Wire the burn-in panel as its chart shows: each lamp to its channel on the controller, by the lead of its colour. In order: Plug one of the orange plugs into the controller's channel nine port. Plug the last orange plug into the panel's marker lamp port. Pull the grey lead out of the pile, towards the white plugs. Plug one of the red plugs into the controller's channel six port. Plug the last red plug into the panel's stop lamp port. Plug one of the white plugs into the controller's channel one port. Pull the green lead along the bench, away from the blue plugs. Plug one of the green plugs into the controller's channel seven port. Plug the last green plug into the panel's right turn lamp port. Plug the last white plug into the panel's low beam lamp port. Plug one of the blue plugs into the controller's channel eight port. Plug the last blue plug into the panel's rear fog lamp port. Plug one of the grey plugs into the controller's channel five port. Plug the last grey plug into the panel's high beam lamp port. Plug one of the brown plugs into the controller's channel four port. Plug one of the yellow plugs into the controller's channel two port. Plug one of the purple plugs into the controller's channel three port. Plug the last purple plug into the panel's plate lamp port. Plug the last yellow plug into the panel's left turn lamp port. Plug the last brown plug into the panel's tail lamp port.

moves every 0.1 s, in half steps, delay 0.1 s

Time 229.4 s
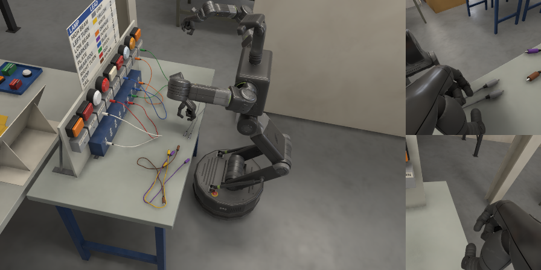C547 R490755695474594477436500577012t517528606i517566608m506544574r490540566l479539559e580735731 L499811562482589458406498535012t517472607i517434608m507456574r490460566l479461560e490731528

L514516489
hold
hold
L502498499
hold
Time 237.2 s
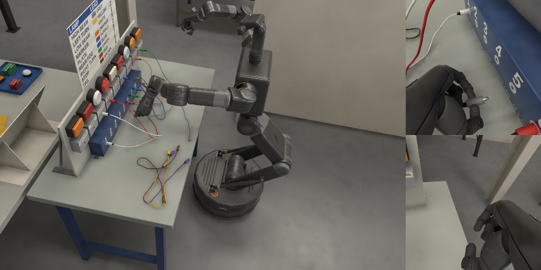C547 R490755695474594477436501577012t517528606i517566608m506544574r490540566l479539559e580736731 L430815575458587526516479597002t518466606i520443608m507455562r489457555l477458550e489735527

L480500501498492491500
L468500505498488488500
L462500507499484486500
L467500506500488490500
L474498503t501490495i501511494m500500501r500500501l501500501
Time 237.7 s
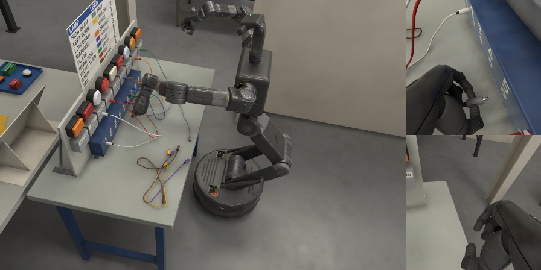C547 R490755695474594477436501577012t517528606i517566608m506544574r490540566l479539559e579736731 L424816576464591521506480598002t518466606i520443608m507455562r489457555l477458550e488738534

L482496499500500500500t501488494i501512493
L487496500t501491496i501509495l501500500
L489498499
L490498500
L493498501
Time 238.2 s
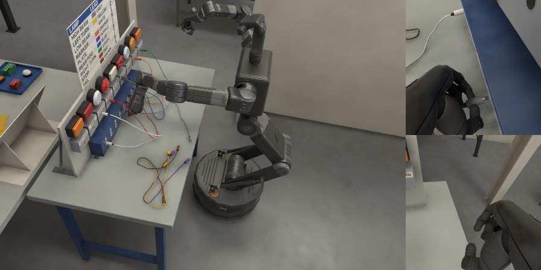C547 R490755695474594477436500577012t517528606i517566608m506544574r490540566l479539559e580736731 L419816576465592520504480598002t518466606i518443608m507455563r490457556l478458551e487741538

hold
Lt502489494i503511493
Lt502487493i503513492
Lt502485492i501515490
Lt502483490i500517489
